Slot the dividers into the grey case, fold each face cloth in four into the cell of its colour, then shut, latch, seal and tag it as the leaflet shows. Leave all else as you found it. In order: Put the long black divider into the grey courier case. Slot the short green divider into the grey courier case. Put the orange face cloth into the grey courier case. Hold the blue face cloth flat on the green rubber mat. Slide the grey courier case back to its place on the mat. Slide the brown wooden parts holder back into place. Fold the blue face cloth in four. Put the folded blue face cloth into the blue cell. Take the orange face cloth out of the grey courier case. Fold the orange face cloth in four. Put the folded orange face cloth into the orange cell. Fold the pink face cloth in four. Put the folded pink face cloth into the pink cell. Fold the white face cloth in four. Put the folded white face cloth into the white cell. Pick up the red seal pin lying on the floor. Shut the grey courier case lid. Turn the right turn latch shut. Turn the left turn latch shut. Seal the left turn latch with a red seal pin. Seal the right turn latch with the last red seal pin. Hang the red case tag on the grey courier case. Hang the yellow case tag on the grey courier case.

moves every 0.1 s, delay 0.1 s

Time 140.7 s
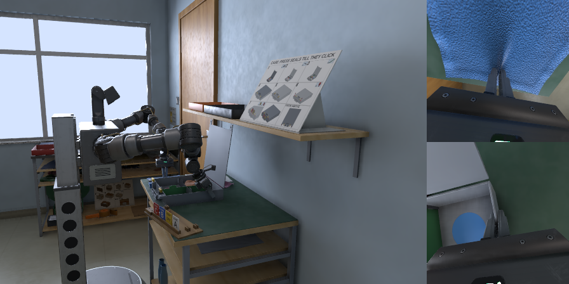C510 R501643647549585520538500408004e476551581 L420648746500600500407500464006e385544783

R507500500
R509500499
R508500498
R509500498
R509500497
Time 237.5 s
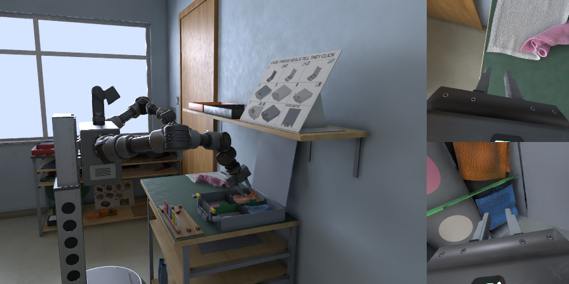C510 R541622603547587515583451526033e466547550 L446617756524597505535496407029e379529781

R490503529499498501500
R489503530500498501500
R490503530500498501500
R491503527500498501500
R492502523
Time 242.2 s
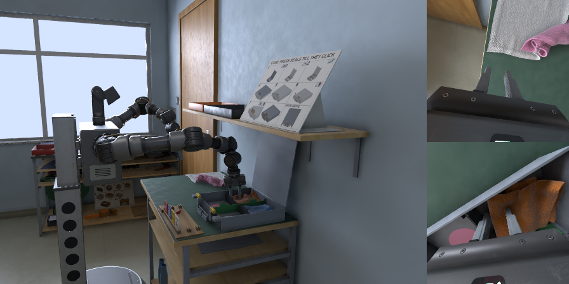C510 R531644639510599500599490508033e477558602 L446617756524597505535496407029e379530781

R504501500500500495500
R503501500500500496500
hold
hold
hold
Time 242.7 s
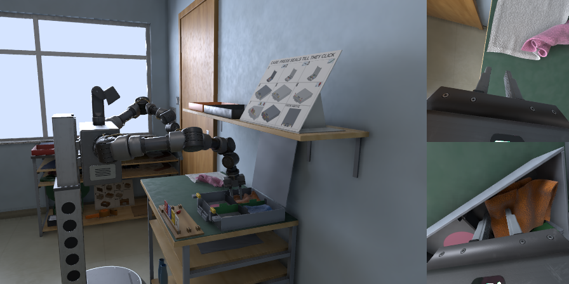C510 R532644639517599501598483508033e477557598 L446617756524597505535496407029e379530781

R501501500
R501502500
hold
R500502500
R500502500
R501503500
hold
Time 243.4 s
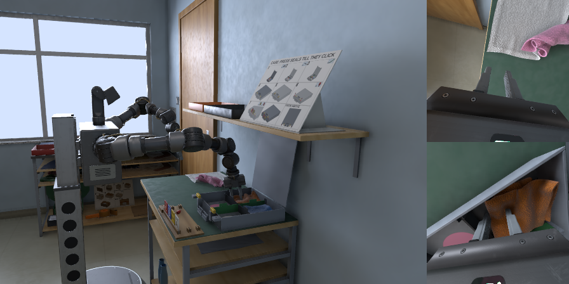C510 R532645639517599501598483508033e477557599 L446617756524597505535496407029e379530781

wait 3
R501503500500500500497
hold
R502503500
R502503500500499500497
hold
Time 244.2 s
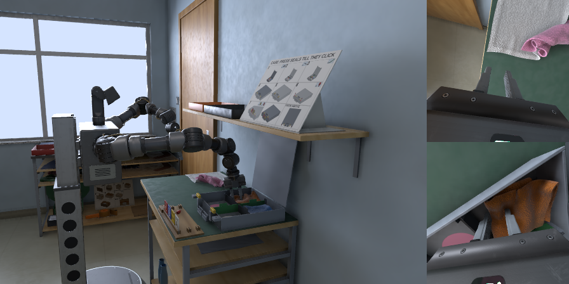C510 R533645639518598501598482508028e477558599 L446617756524597505535496407029e379530781

R501504500500500500497
R502504500
R501503500500500501497
R502503500
R501504500500500500497
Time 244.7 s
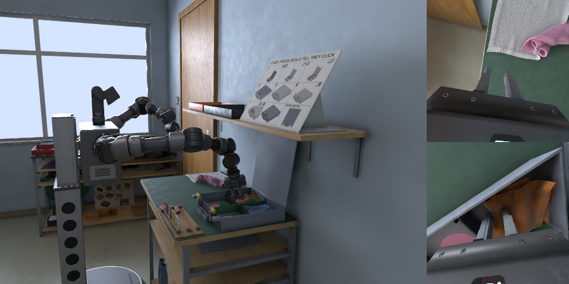C510 R533645639518598501598482508022e477558599 L446617756524597505535496407029e379530781

R501504500
R501504500500499501497
R502504500500499501500
hold
R502504500500500500497
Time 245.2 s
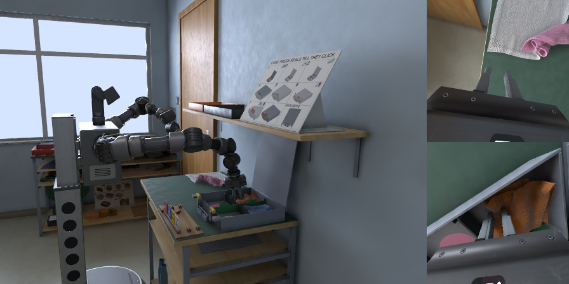C510 R534645639518598501598482509018e477558600 L446617756524597505535496407029e379530781

hold
R502504500
R503504500
hold
hold
hold
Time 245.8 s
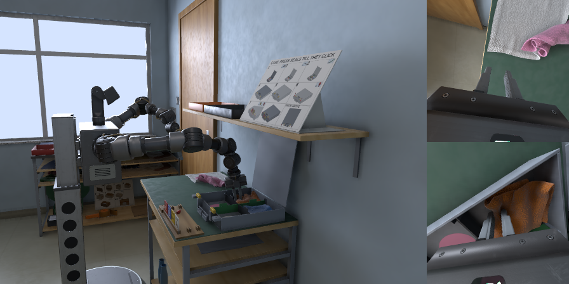C510 R534645639518598501598482509016e477558600 L446617756524597505535496407029e379530781

R502505500501500500497
hold
hold
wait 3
R502502500500500499500
R503500500500499498500
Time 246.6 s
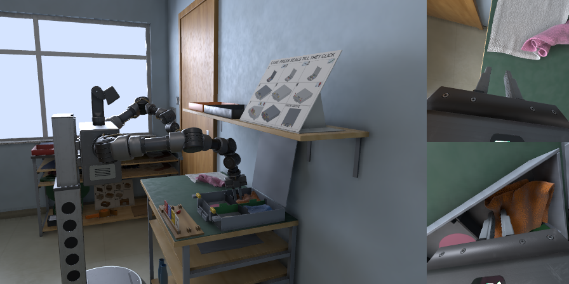C510 R534645639518598502598482508015e477558600 L446617756524597505535496407029e379530781

R503495500500498496500
R503490500500497495497
R503485500501497493500
R502483500501496491500
R502482500501496490497
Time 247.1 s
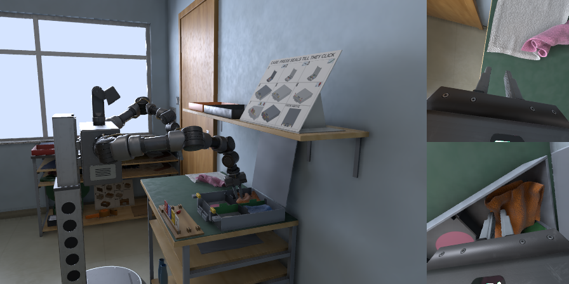C510 R535641639525597503596475512012e477555595 L446617756524597505535496407029e379530781

R503483500502496490500
R504484500502496490500
R505484500502495490500
R505484499502495490500
R504484499502496489500
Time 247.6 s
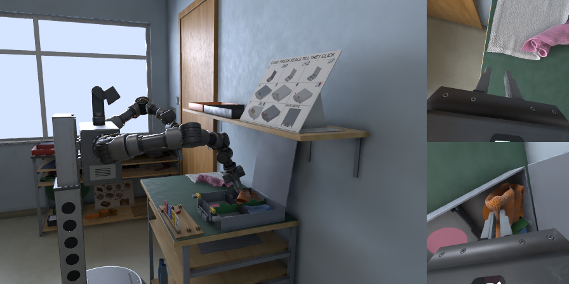C510 R538632639543590509588456518011e476549583 L446617756524597505535496407029e379530781

R503484500502496489500
R504483500503496490500
R504482500503496490500
R504482500503496490500
R504481500503496489500
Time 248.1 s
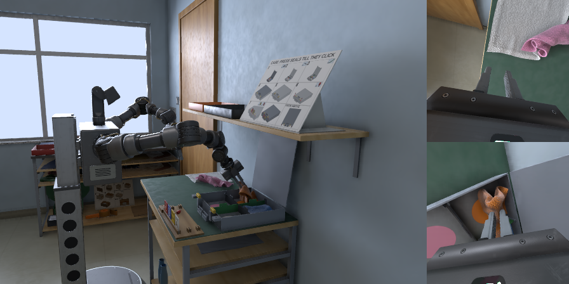C510 R539624639556581516578442521010e474547576 L446617756524597505535496407029e379530781

R504480500503496489500
R503480500503496490500
R503481501503496490500
R503483500503496491500
R502485500503497492500
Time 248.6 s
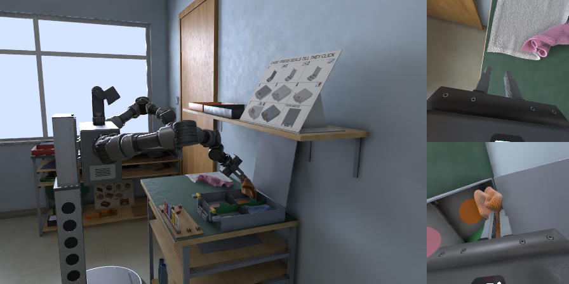C510 R541613639570567525563426523010e472546565 L446617756524597505535496407029e379530781

R501489500502498494500
R501494500
R501498500500499498500
hold
hold
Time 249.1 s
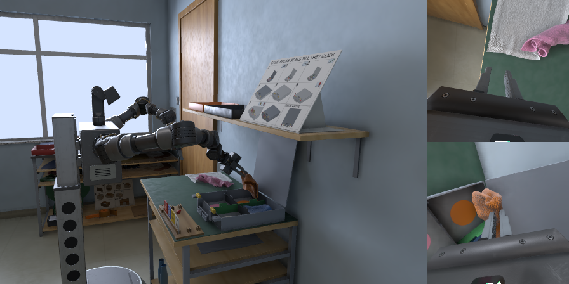C510 R542609639573562529557421523010e471546563 L446617756524597505535496407029e379530781

hold
hold
hold
hold
hold
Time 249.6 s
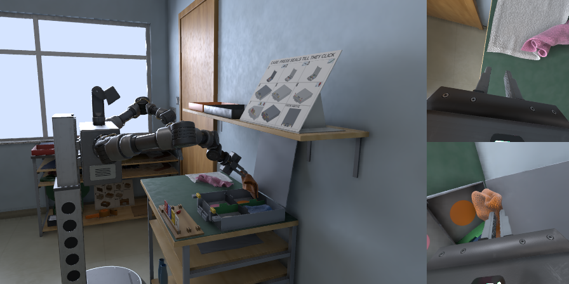C510 R542609639573561529557421523010e471546563 L446617756524597505535496407029e379530781

hold
hold
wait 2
R497496500
R494492500501501499500
R489486499502501497500
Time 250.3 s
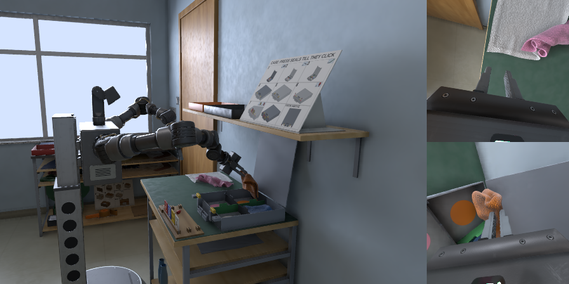C510 R541608639574561529557421523010e471546562 L446617756524597505535496407029e379530781

R483481499501502496500e495487496
R477478500501503497500e495482501
R472480503501505499500e496479508
R469486507501508503500
R467491511500510506500
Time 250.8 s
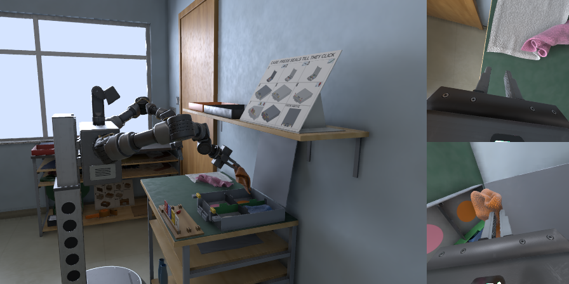C510 R530599639577558526555419517010e469539562 L446617756524597505535496407029e379529781

R465495514499511508500
R463497516499512510500e495467550
R463499515498513511500e488460554
R463498514498513511500e482459553
R462498514498513510500e480465549
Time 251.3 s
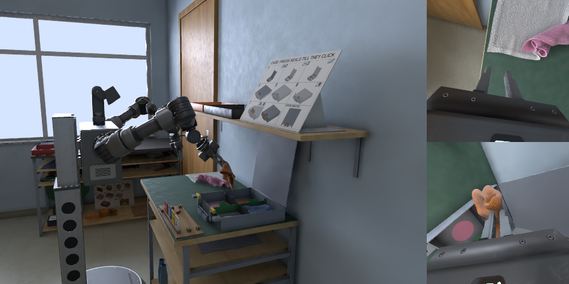C510 R512597646571570510570429506010e466523583 L446617756524597505535496407029e379529781

R462499515499513510500e479471545
R464500515499513511497e481479539
R467500515500513511500e482483533
R471501514502513510500e483486528
R475502513503513509500e488491523
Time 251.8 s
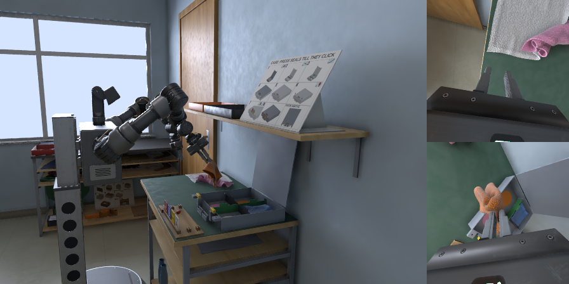C510 R492597654556583493582444487007e454508608 L446617756524597505535496407029e379530781

R479503513504514508500e494498518
R481505514505514508500e498503515
R482505514505514508500e499504513
R482504514505514508500e496500513
R481504513505514508500e493497514
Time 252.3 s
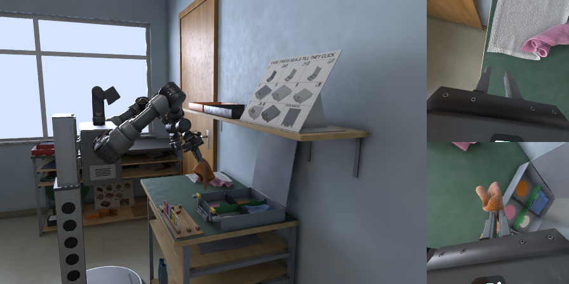C510 R483599661543590488583456465007e452508614 L446617756524597505535496407029e379530781

R481504513505514508500e495499512
R481504514505514508500
R482505514505514508500
R482504514505514508500
R481504514505515508500
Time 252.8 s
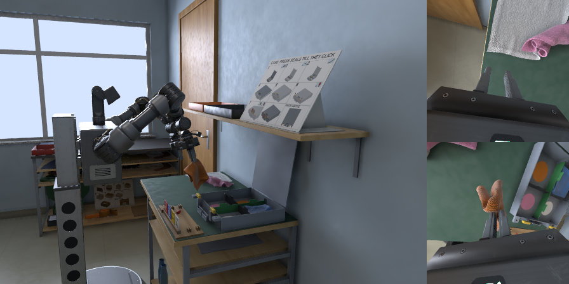C510 R472601668525596487575473440007e451509621 L446617756524597505535496407029e379529781

R481504515505515508500
R482504515505514508500
R482504515505514508500
R482505514505514507500
R482507513506514506500
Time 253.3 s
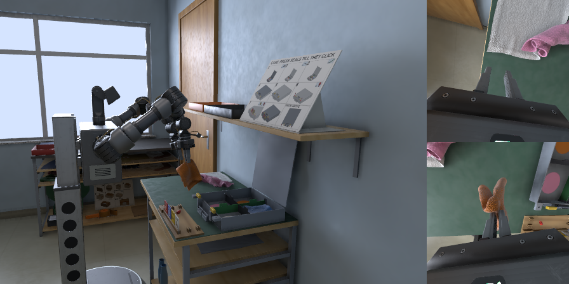C510 R463604676508599491559488420007e454514623 L446617756524597505535496407029e379529781

R483509511506514506500
R485510509506513505500
R488509508505512503500
R491507505504509502500
R494504503503505501500
